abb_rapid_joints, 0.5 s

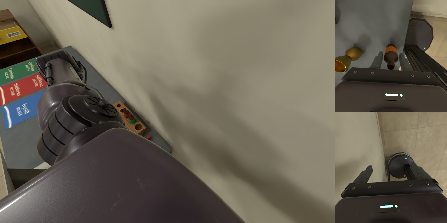R joints 40 131 -85 134 -44 -1 5, 155 -466 251, 0 0 -100, -100 0 0, 110. L joints 37 82 -126 126 -1 -42 95, 80 294 62, 0 0 -100, 1 -100 0, 46. Torso joints 901. Base. Head 48 54. Camera 101 54 803, 40 44 -81, 74 -67 0
T_ROB_R: MoveAbsJ [40.5,130.5,-85.0,134.3,-44.3,-0.6,5.2], vmax, fine, tool0;
T_ROB_R: g_MoveTo 110.0;
T_ROB_L: MoveAbsJ [36.6,82.5,-125.9,126.2,-1.0,-42.3,95.5], vmax, fine, tool0;
T_ROB_L: g_MoveTo 45.9;
Set_torso [901.3];
Set_base [0.0,0.0,0.0];
Set_head [47.6,53.9];

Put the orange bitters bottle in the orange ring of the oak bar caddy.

T_ROB_L: MoveAbsJ [36.7,82.7,-125.8,126.3,-1.5,-42.3,95.7], vmax, fine, tool0;
T_ROB_L: g_MoveTo 33.9;
